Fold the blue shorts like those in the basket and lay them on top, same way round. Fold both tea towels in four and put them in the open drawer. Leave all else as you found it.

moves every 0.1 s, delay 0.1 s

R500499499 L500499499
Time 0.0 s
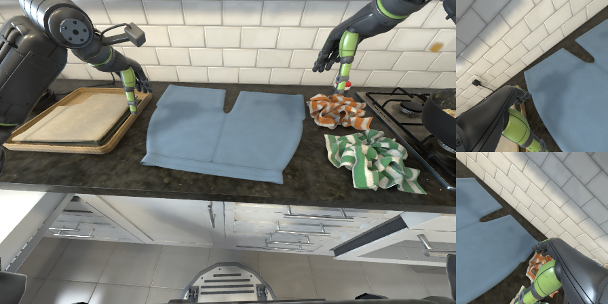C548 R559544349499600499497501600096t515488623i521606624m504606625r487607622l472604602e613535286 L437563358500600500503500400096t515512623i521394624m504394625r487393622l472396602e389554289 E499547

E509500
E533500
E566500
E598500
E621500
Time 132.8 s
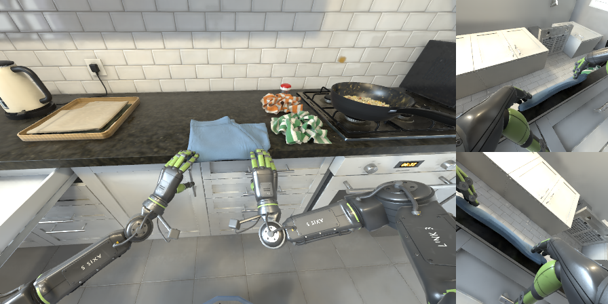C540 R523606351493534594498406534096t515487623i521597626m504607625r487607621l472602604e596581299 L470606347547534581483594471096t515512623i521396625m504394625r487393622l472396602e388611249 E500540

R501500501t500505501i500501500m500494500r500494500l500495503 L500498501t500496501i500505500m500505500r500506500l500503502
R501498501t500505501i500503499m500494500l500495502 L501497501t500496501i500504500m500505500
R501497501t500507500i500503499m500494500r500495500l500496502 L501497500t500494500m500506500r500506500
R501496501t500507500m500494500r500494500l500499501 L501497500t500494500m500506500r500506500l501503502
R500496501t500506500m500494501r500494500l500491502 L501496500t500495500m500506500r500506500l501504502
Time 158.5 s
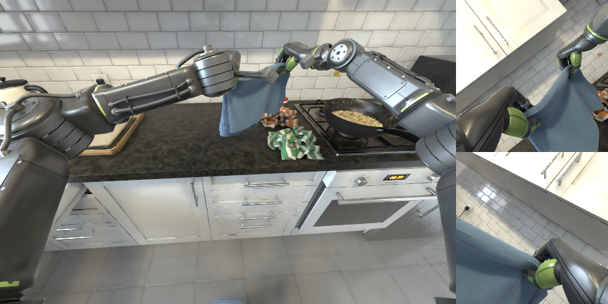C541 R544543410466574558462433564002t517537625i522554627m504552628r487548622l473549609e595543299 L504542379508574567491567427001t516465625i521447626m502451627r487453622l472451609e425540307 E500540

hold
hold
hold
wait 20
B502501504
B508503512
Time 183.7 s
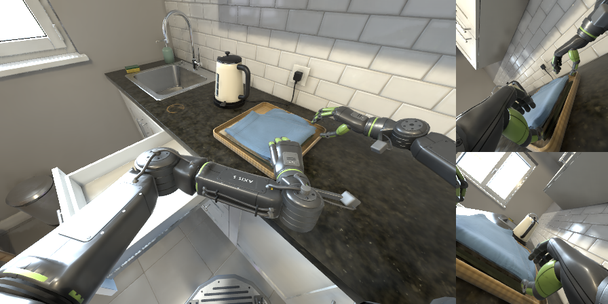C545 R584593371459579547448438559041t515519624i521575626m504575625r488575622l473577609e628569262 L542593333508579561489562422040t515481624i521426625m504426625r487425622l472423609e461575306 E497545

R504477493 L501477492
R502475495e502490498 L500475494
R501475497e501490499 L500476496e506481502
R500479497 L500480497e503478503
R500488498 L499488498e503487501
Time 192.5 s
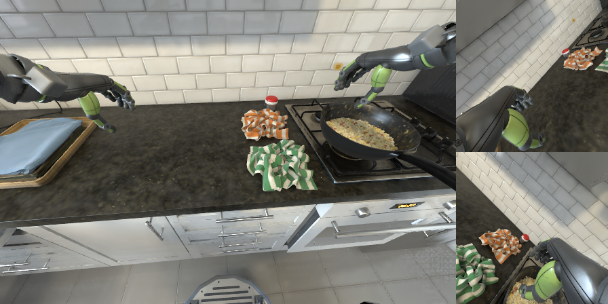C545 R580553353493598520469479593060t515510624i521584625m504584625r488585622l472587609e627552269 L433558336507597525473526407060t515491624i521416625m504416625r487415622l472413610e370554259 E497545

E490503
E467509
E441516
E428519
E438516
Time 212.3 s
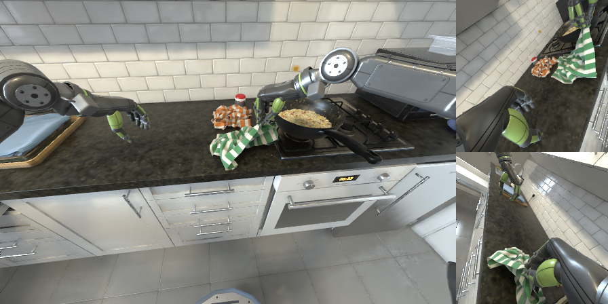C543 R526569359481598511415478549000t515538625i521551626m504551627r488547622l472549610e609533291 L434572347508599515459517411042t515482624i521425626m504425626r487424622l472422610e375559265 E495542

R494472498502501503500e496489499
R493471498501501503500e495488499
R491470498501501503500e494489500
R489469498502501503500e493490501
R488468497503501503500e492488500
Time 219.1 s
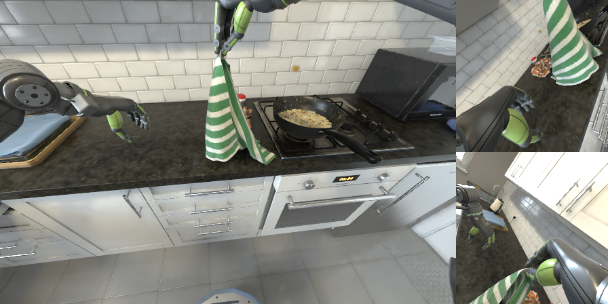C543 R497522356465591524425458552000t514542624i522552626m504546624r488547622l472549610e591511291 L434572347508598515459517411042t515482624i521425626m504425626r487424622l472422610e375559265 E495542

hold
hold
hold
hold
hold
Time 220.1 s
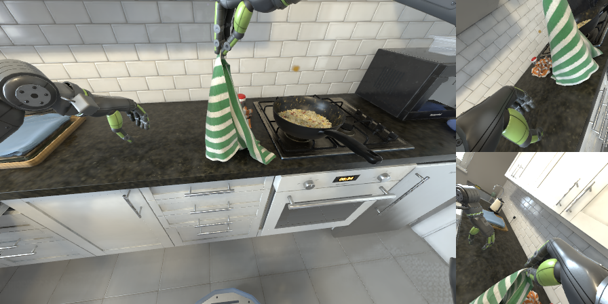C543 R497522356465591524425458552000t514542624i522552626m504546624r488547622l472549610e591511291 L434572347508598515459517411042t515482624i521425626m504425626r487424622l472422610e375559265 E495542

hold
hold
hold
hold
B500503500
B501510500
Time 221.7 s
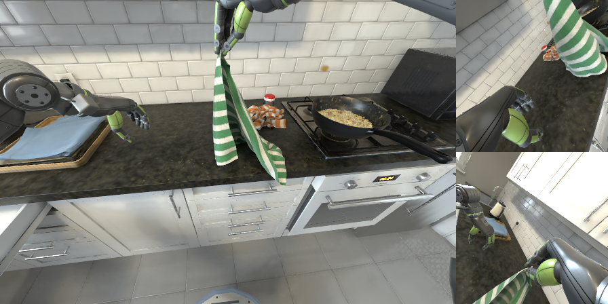C543 R497522356465591524425458552000t514542624i522552626m504546624r488547622l472549610e592511291 L434572347508598515459517411042t515482624i521425626m504425626r487424622l472422610e375559265 E495542

B505549500
B504543500
B503536499
B502527499
B502517500
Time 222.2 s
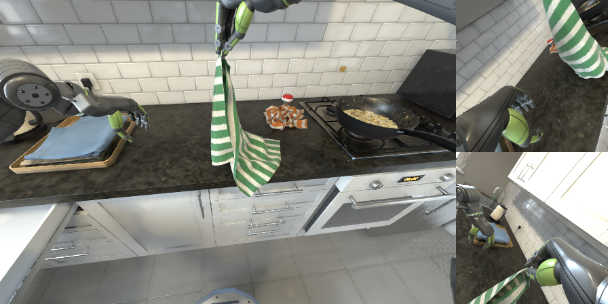C543 R498522356466591524425458552000t514542624i522552626m504546624r488547622l472549610e593511291 L435572347508598515459517411042t515482624i521425626m504425626r487424622l472422610e376558265 E495542

hold
hold
hold
hold
hold
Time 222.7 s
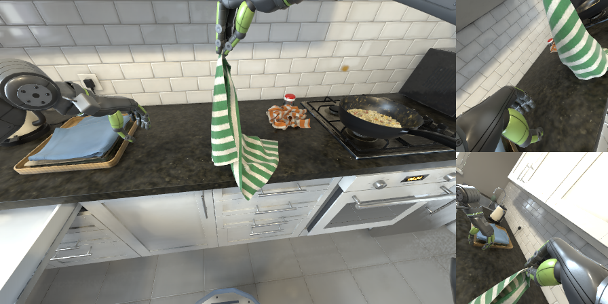C543 R497522356465591524426457552000t514542624i522552626m504546624r488547622l472549610e591511291 L434571347507599515458517411042t515482624i521425626m504425626r487424622l472422610e374558265 E495542

hold
hold
hold
hold
hold
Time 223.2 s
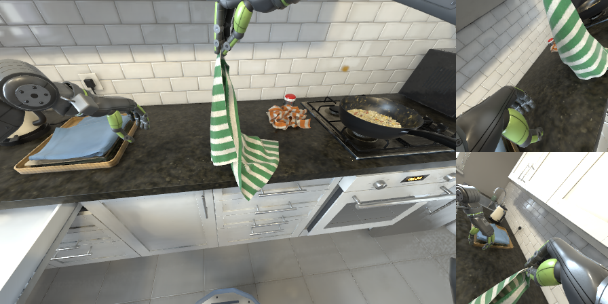C543 R497522356465591524425458552000t514542624i522552626m504546624r488547622l472549610e591511292 L434572347508598515459517411042t515482624i521425626m504425626r487424622l472422610e375559265 E495542

hold
hold
hold
hold
hold
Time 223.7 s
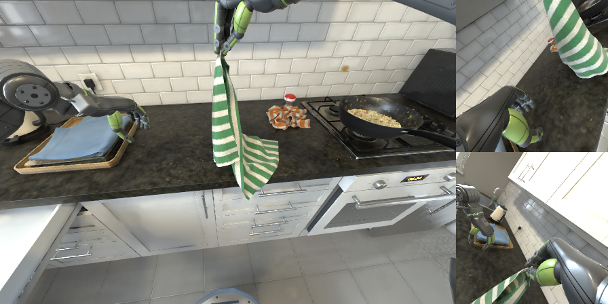C543 R497522356465591524425458552000t514542624i522552626m504546624r488547622l472549610e591511292 L434572347508598515459517411042t515482624i521425626m504425626r487424622l472422610e375559265 E495542

hold
hold
hold
hold
hold
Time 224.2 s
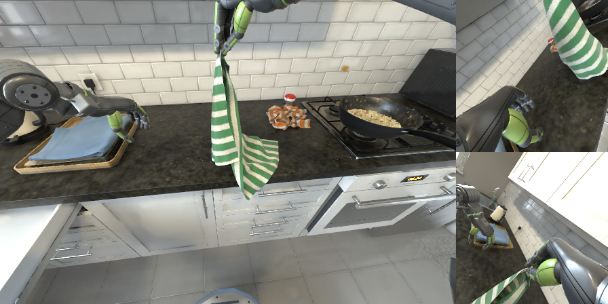C543 R497522356465591524425458552000t514542624i522552626m504546624r488547622l472549610e591511292 L434572347508598515459517411042t515482624i521425626m504425626r487424622l472422610e375559265 E495542

hold
hold
hold
hold
hold
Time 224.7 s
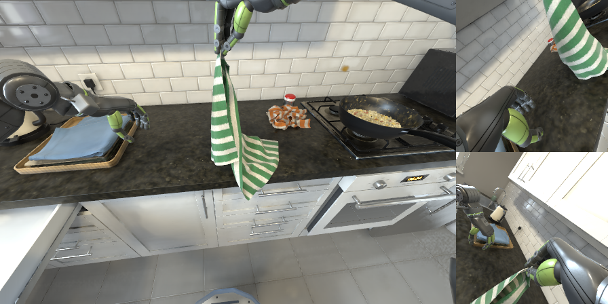C543 R497522356465591524425458552000t514542624i522552626m504546624r488547622l472549610e591511292 L434572347508598515459517411042t515482624i521425626m504425626r487424622l472422610e375559265 E495542

hold
hold
hold
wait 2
R497499509
R493499520
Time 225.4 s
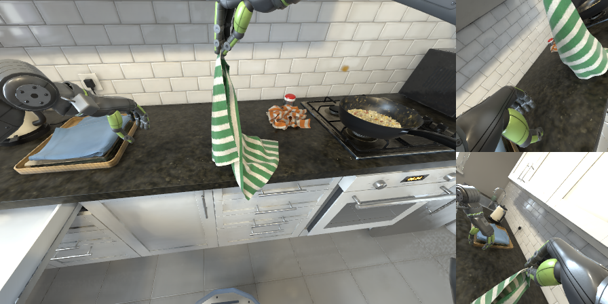C543 R497522357465591524425458552000t514542624i522552626m504546624r488547622l472549610e591511292 L434572347508598516459517411042t515482624i521425626m504425626r487424622l472422610e375559265 E495542

R491501524500500501500
R491501524
R492501523501500501500
R491501522
R491502522501501501500e479505512
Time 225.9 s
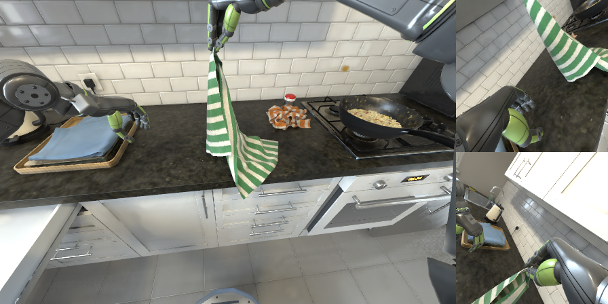C543 R491523370464590524426457551000t514542624i522552626m504546624r488547622l472549610e582514299 L434572347508599515459517411042t515482624i521425626m504425626r487424622l472422610e375559265 E495542

R490503522e478505511
R490503521501500501500e477507512
R490504520501500501500e477509511
R490506518501500501500e478509510
R489509516501500501500
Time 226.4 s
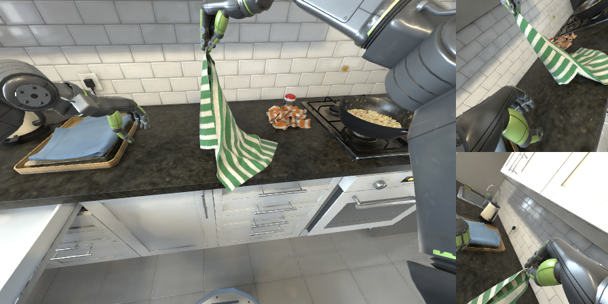C543 R485525382463590525426455551000t514542624i522552626m504546624r488547622l472549610e570518306 L434572347508599515459517411042t515482624i521425626m504425626r487424622l472422610e375558265 E495542

R488515514
R488522513
R488529513
R487534512
R487537510
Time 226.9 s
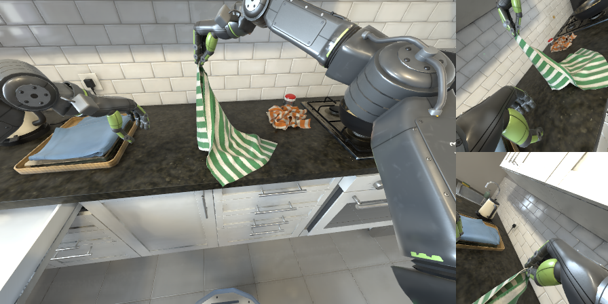C543 R478537391463589526427455551000t514542624i522552626m504546624r488547622l472549610e561525311 L434572347508598516459517411042t515482624i521425626m504425626r487424622l472422610e375559265 E495542

R487537508e490518507
R489536506e491516506
R490534504
R491532503
R492530502
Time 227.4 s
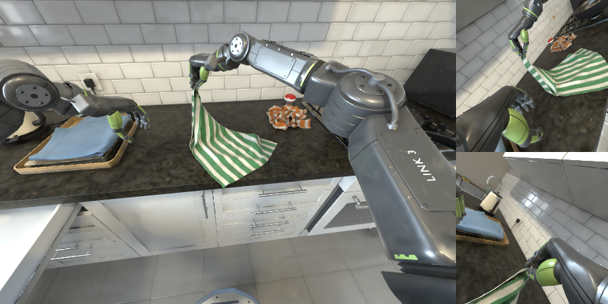C543 R470560395463589526427455551000t514542624i522552626m504546624r488547622l472549610e556537315 L434572347508598515459517411042t515482624i521425626m504425626r487424622l472422610e375559265 E495542

R492529502500500499500
R492528502499500499500
R493525501
R494525500
R495524500500500499500
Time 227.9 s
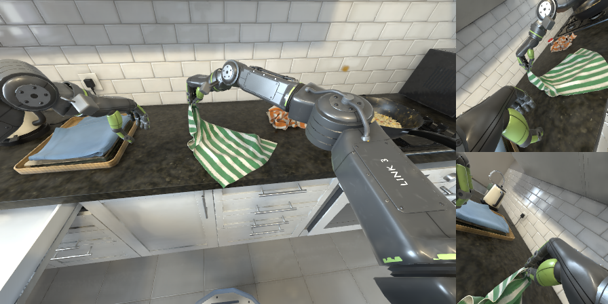C543 R466574397464590525426456551000t514542624i522552626m504546624r488547622l472549610e552544317 L434572347508598515459517411042t515482624i521425626m504425626r487424622l472422610e375559265 E495542

R496523500e489511502
R496522500
R496521499
R496520498499500499500
R497518498
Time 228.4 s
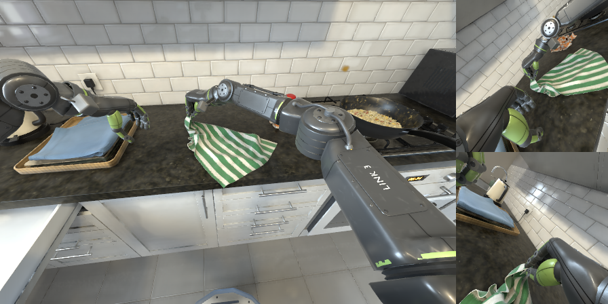C543 R463587397465590525426457551000t514542624i522552626m504546624r488547622l472549610e548551317 L434572347508598515459517411042t515482624i521425626m504425626r487424622l472422610e375558265 E495542

R499511498
R501503499
hold
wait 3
R501498498
R501497498
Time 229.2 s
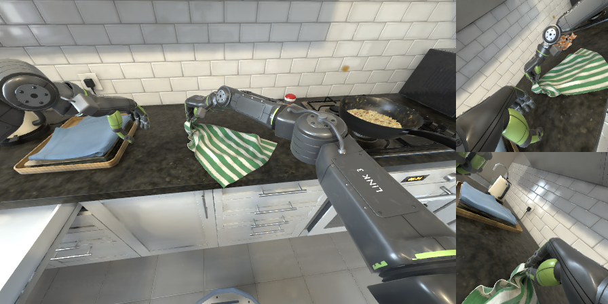C543 R462592397465591524425458551000t514542624i522552626m504546624r488547622l472549610e547554317 L434572347508598516459517411042t515482624i521425626m504425626r487424622l472422610e375558265 E495542

hold
hold
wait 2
Re498505500
Re499510500
hold
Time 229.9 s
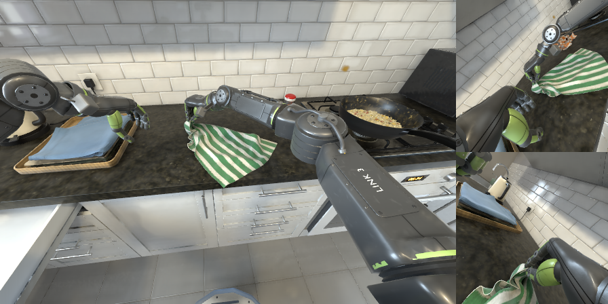C543 R462591397465591524425458551000t514542624i522552626m504546624r488547622l472549610e547554317 L434572347508598515459517411042t515482624i521425626m504425626r487424622l472422610e375558265 E495542

R502499500500501501500
R504499506501502502500
R506497512503504503500
R507496517504505505500
R509496521505506506500e486516499
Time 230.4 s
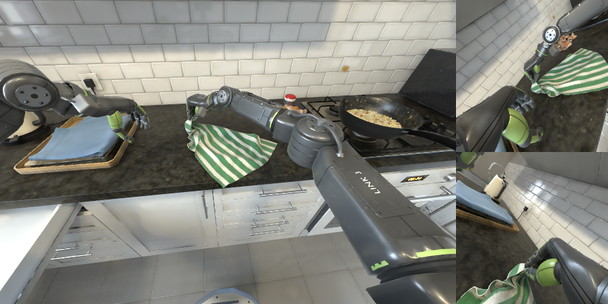C543 R463591400464589527428455553000t514542624i522552626m504546624r488547622l472549610e546557317 L434572347508598515459517411042t515482624i521425626m504425626r487424622l472422610e375559265 E495542

R510496522505506506500
R509497521505506505500
R508496518505505505500
R507497513504505504500e461494490
R505500505e471492492
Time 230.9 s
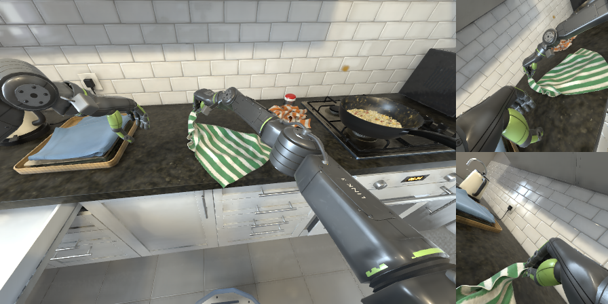C543 R466589413458582539439443555000t514542624i522552626m504546624r488547622l472549610e535562315 L434572347508599515459517411042t515482624i521425626m504425626r487424622l472422610e375558265 E495542

R502502497500501500500
hold
R503497498
hold
hold
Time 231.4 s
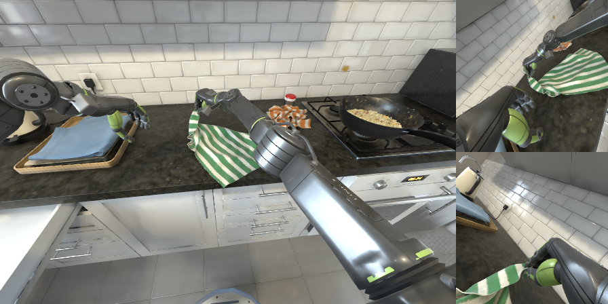C543 R467589416458581541442441556000t514542624i522552626m504546624r488547622l472549610e528560313 L434572347508599515459517411042t515482624i521425626m504425626r487424622l472422610e375558265 E495542

hold
R501491496500499500500e510502503
R501482495e513499504
R502478494500499500500e514495505
R502475493499498499500e515492504
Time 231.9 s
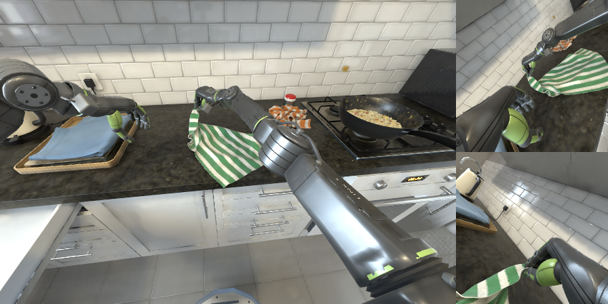C543 R467586415458581540441442556000t514542624i522552626m504546624r488547622l472549610e532560314 L434572347508598516459517411042t515482624i521425626m504425626r487424622l472422610e375559265 E495542

R502474492e512489503
R502473491499498499500e508486502
R501469491
R502471492499498500500
R502473492499498499500
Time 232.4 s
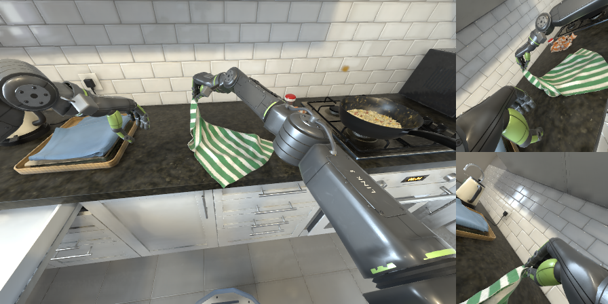C543 R467572412458583538438444555000t514542624i522552626m504546624r488547622l472549610e538553316 L434572347508598516459517411042t515482624i521425626m504425626r487424622l472422610e375559265 E495542

R501475492499498499500
R501479493
R501482493500499500500
R502489495
hold
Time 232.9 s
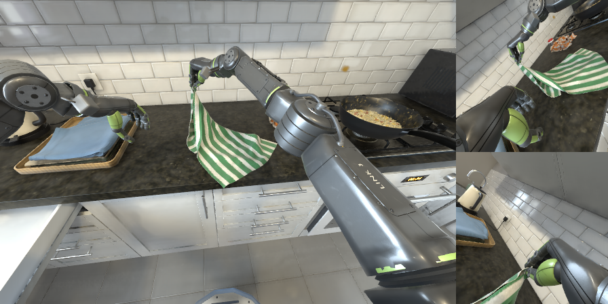C543 R467560410458584535436445554000t514542624i522552626m504546624r488547622l472549610e537546315 L434572347508598515459517411042t515482624i521425626m504425626r487424622l472422610e375559265 E495542

hold
R502499498
hold
R502499497500500500500
R502499497
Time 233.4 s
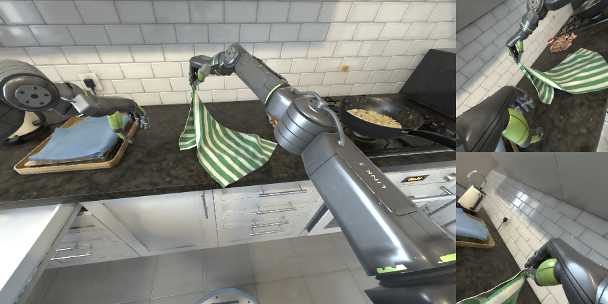C543 R467559410458584535436445554000t514542624i522552626m504546624r488547622l472549610e537546315 L434572347508598515459517411042t515482624i521425626m504425626r487424622l472422610e375559265 E495542

hold
hold
hold
R502499496
hold
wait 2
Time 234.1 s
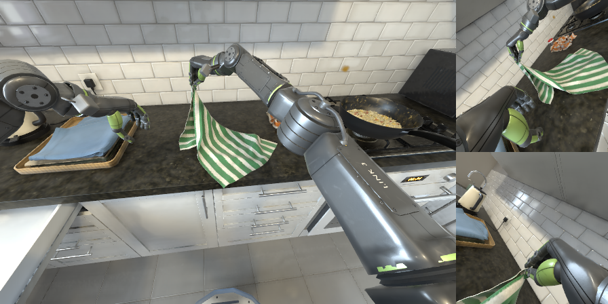C543 R467559409458584535436445554000t514542624i522552626m504546624r488547622l472549610e539546315 L434572347508598515459517411042t515482624i521425626m504425626r487424622l472422610e375559265 E495542

hold
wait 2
R502491496
R502483495
R503477494501500501500
R503475494
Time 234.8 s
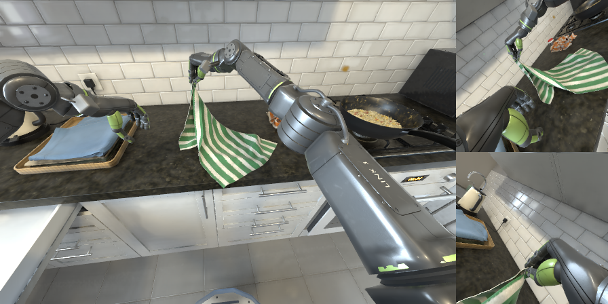C543 R467556409458584535436445554000t514542624i522552626m504546624r488547622l472549610e538544315 L434572347508599515459517411042t515482624i521425626m504425626r487424622l472422610e375559265 E495542

R503473494
R502472493501500501500
R502473492
R503475493
R503478493501500501500e483485492
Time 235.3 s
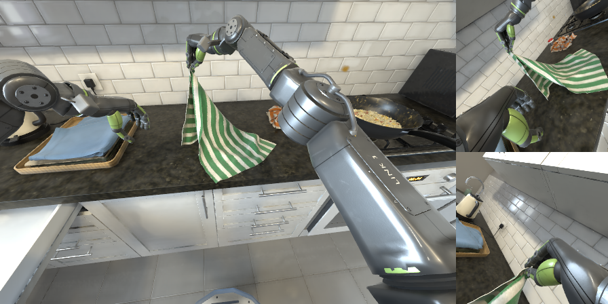C543 R468540407457582537437443553000t514542624i522552626m504546624r488547622l472549610e535535312 L434572347508598515459517411042t515482624i521425626m504425626r487424622l472422610e375559265 E495542

R502482493e490490494
R503488495
hold
hold
hold
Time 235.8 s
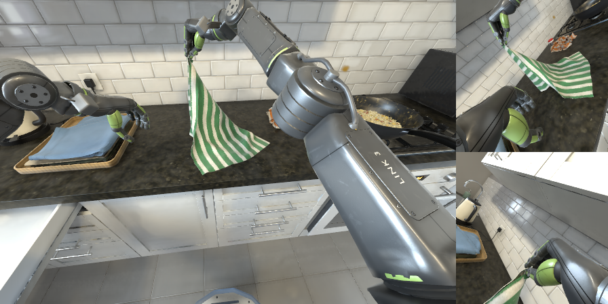C543 R468534405456582537437443552000t514542624i522552626m504546624r488547622l472549610e532532310 L434572347508598516459517411042t515482624i521425626m504425626r487424622l472422610e375558265 E495542

hold
hold
hold
hold
hold
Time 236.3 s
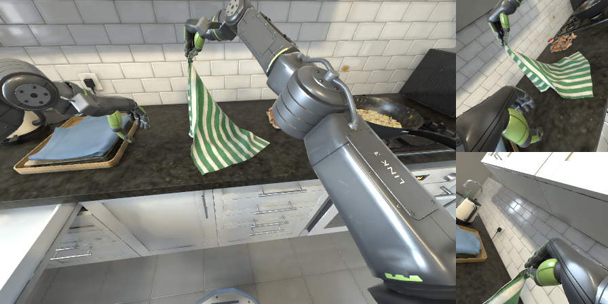C543 R468534405456582537437443552000t514542624i522552626m504546624r488547622l472549610e532532310 L434572347508598515459517411042t515482624i521425626m504425626r487424622l472422610e375558265 E495542

hold
hold
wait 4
Rt506533482 Lt500497500i500503500m500503500r500503500l500501500
Rt505527486i497482492m500497497r500504501l499504500 Lt500495499m500502499l500503500
Rt502506496i499500498m500506499r499511501l498514501 Lt500499500m500502500r500501500l500499500
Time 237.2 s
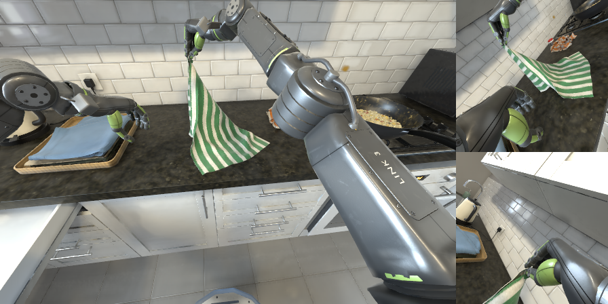C543 R468534405456582537437443552000t514543624i523552626m504547624r488548622l472549609e532532310 L434572347508598515459517411037t515479624i521427626m504426625r487426622l472423610e375558265 E495542

Rt501483501i499515500m499522501r499520500l499522501 Lt500499500m500501500r500501500l500502500
Rt501476502i497520500m499523502r500520500l501520500
Rt502476501i498519499m500517501r501514499
Rt500489500i499509499m501507500r501507500l501506499
Rt500498500i500502500
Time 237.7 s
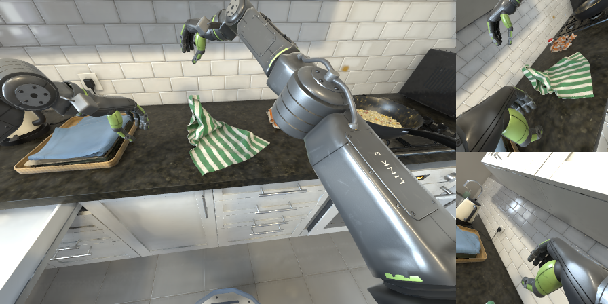C543 R468534405456582537437443552036t515521624i521572625m503571625r487571622l472573610e532532310 L434572347508598515459517411036t515478624i521428626m504427625r487427622l472425610e375558265 E495542

Rr500501500
hold
hold
R508502496499499500500e515504507 L506500499
R518505493498497498500e535507511 L514502498
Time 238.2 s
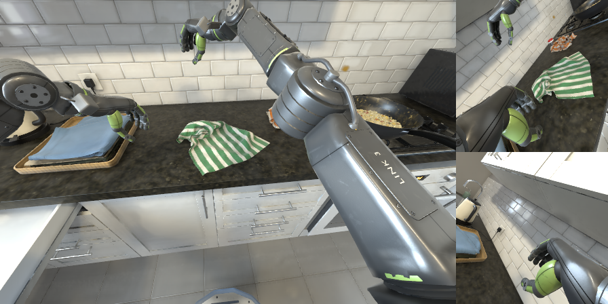C543 R468534405456582537437443552036t515521625i521573626m504572625r488573622l472575610e532532310 L434572347508598516459517411036t515478624i521428626m504427625r487427622l472425610e375558265 E495542

R526508491498496497500e542507511 L519504498499500501500
R527510490498495497500 L521505498
R525512489497495497500 L519505498499500501500
R524512488497495496500 L518506497499500501500
R526514489497495495500 L518506498498500501500
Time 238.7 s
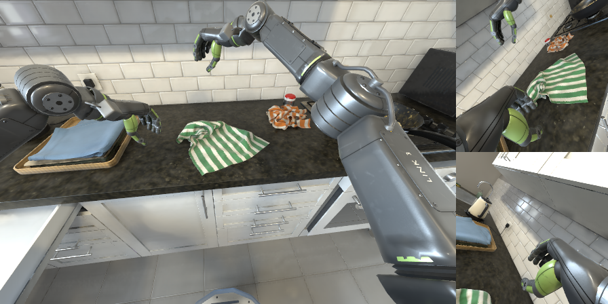C543 R482541400459587529429450549036t515521625i521573626m504572625r488573622l472575610e555537315 L444575346506599514458515410036t515478624i521428626m504427625r487427622l472425610e378559271 E495542

R528517490497494495500 L519506499
R530519491497493495500 L520507500499500501500
R531521491497493494500 L520508499498500501500
R532523491496493493500 L519508499498500501500
R532525491496492493500e513506499 L517508499498500501500
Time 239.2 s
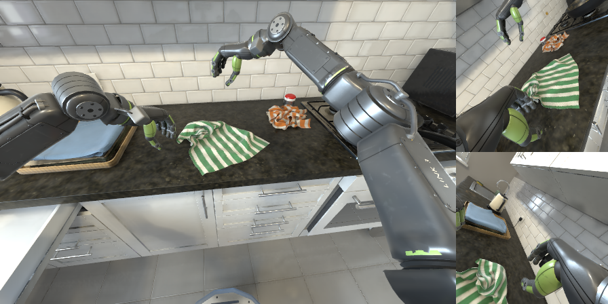C543 R496551396465592520419460543036t515521625i521573626m504572625r488573622l472575610e565541315 L453579346505599510458511410036t515478624i521428626m504427625r487427622l472425610e382560276 E495542

R531527491497492492500 L517509499498500501500
R531528491497492492500 L518510500498500501500
R530529492496492492500 L518511501
R529530493496492492500 L517511501498500501500
R525530493497492493500 L517511501498500501500
